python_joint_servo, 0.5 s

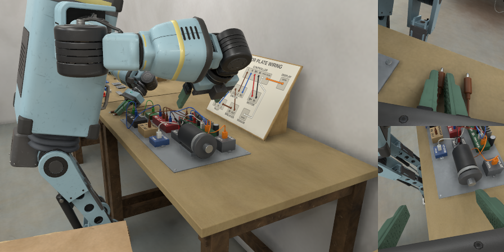R joints 98 111 -86 106 -44 92 -96, 242 -486 256, 0 70 -72, 100 0 0, 100. L joints 53 48 -70 103 101 -104 63, 219 235 15, -81 -13 -58, -17 99 1, 11. Torso joints 485. Base. Camera -190 -1262 518, 43 83 -35, 89 -46 0
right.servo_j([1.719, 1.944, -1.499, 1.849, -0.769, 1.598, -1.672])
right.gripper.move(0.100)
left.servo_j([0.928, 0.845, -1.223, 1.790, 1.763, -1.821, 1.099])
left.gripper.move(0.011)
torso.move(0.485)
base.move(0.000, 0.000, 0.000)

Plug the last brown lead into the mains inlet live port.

right.servo_j([1.718, 1.943, -1.501, 1.848, -0.770, 1.597, -1.673])
left.servo_j([1.053, 0.878, -1.301, 1.921, 1.794, -1.809, 1.054])
left.gripper.move(0.001)
